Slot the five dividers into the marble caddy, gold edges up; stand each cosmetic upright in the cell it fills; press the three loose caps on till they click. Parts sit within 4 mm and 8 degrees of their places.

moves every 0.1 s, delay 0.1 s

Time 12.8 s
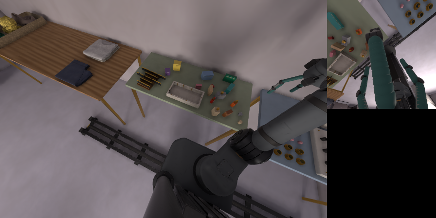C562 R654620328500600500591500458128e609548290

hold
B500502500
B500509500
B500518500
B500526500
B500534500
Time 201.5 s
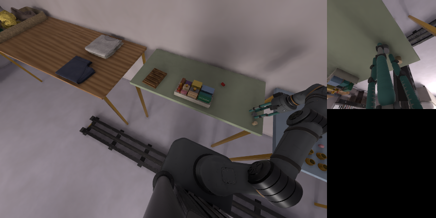C562 R667682336476596511587526458049e642603288

R500507500
R500504500500500500478
R500502500
hold
R500501500
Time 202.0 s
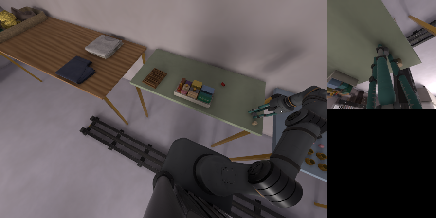C562 R667685336476596511587527458037e642605288

hold
hold
hold
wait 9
R498491501500499500500
R493481503500496499500
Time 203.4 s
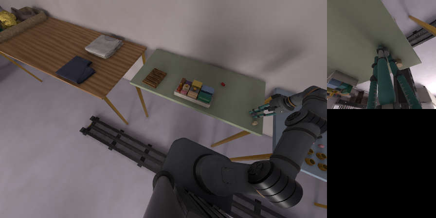C562 R666685336476596511587526458034e642605288

R479476508500489497500e484483503
R465477513500482496500e476485507
R456480517500477496500
R454483518500475496500
R452486519500474497500
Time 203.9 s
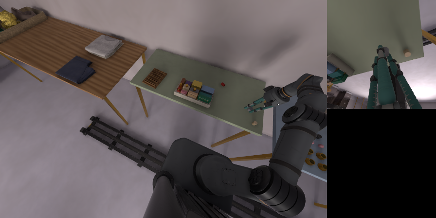C562 R651673343480598506597521486034e632597290

R452487519499474497500
R451488520499474498500
R451489520499474498500e470491519
R451489519499474498500e470494520
R452488519498474498500
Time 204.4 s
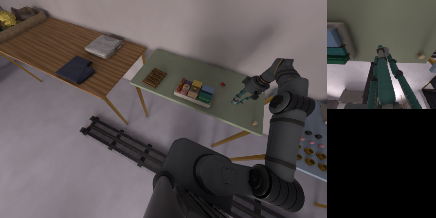C562 R624666353485599496593515534034e616589299

R452488519498474499500
R452489519498475500500
R452489519498474500500
R452489519497474500500
R452489519497475500500e467496530
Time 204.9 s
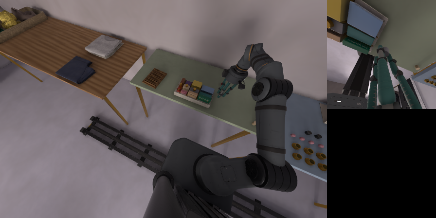C562 R598660363491599487566516574034e599584313

R451489520497474501500e466499530
R451491519497474501500
R451493519497474502500
R453500519496475502500
R457505518496477502500
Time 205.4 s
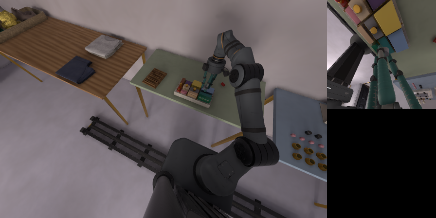C562 R571655374497597478522523595034e580582330

R468512513497484502500
R482516507499491501500
R494511502
R499503501501499501500
hold
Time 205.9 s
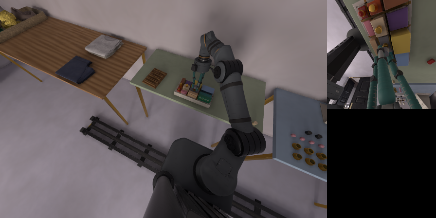C562 R559660378500596473501527596034e567586340

R500500500
hold
hold
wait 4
R501503499499499500500e500505502
R502506499498499500500e500508504
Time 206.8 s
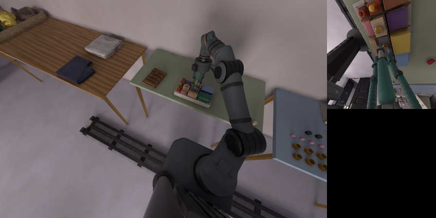C562 R559660378500596474501526596034e568586339

R502509500
R501510500
R500507500
R500503500
hold
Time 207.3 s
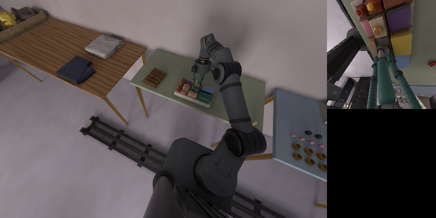C562 R560664378500596472500528596034e568589341

hold
hold
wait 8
R500507500
R500512500
R500514500
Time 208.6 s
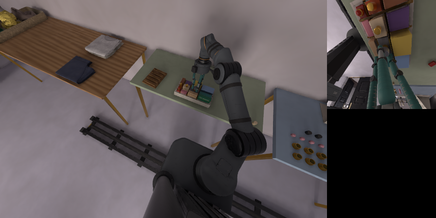C562 R560664378500596472500528596034e568589341

R500515500499499499500
R500516500
R500513499
R500512499
R501509499
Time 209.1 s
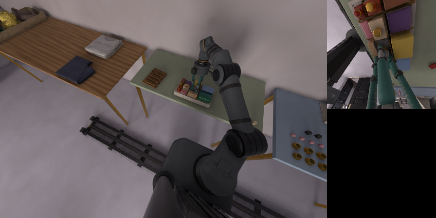C562 R560667379500596473500527596034e569591341

R502502500
R502497500
R502492500
R500489500
R500492500500500500504
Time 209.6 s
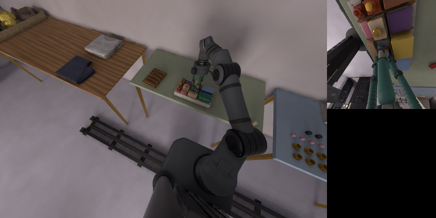C563 R560666378500596472500528596033e568590340

hold
R500500501500500500490
hold
hold
hold
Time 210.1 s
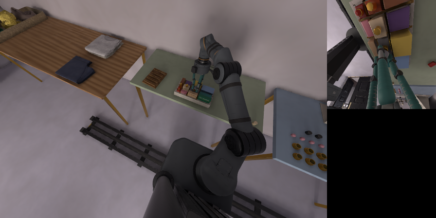C562 R560664378500596472500528596033e568589340

R500501500500500500504
hold
hold
hold
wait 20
R500492500
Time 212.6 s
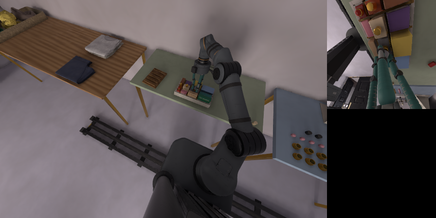C562 R560664378500596472500528596033e568589340

R500485500
R500489499
hold
R500500500499500500490
hold
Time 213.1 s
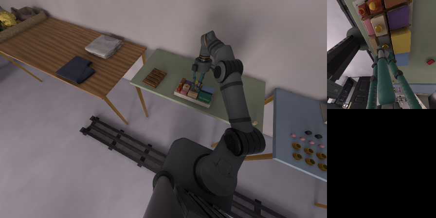C562 R560660378500596472500528596033e568586340

hold
hold
R500500500500500500504
hold
hold
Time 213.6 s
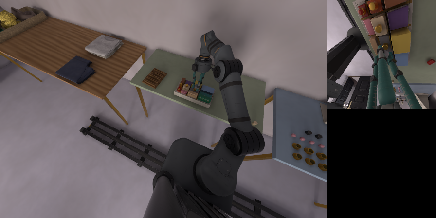C562 R560660378500596472500528596033e567586341

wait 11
R500499500499507502500
R499498501498515503500
R500497502496522505500e514509507
R499496502493527506490
R499496502491529506500
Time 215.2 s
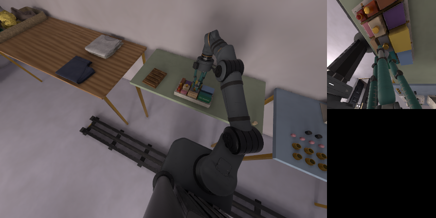C562 R560659378490595469518532593033e571588342

R498496502490530506500
R498498502489528505500
R499501502489526505504
R499507502491520504500
R500511501493513502500
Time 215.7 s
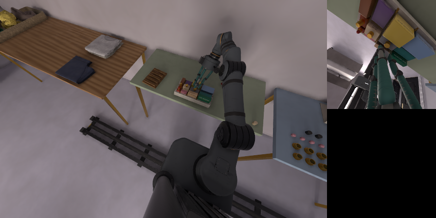C562 R559658380463586464557551564033e579594348

R500508500496506501500
hold
hold
hold
hold
